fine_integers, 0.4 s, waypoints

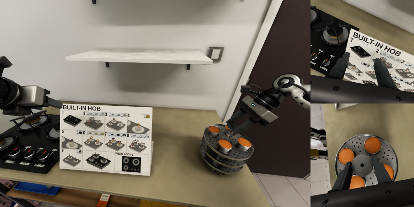R 429 -374 217, 10 49 -87, 98 -21 0, 43. L 507 303 326, 71 1 -71, 0 -100 -1, 53. Base. Camera 129 -13 539, 84 -12 -53, -14 -99 0
42891,-37405,21651,-21445,-17305,-5717,4275,50707,30272,32585,-28975,1,-11971,5296,0,0,0

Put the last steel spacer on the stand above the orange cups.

42924,-37397,21051,-21437,-17306,-5736,3277,50705,30266,32604,-28975,3,-11978,5296,-4,2,0
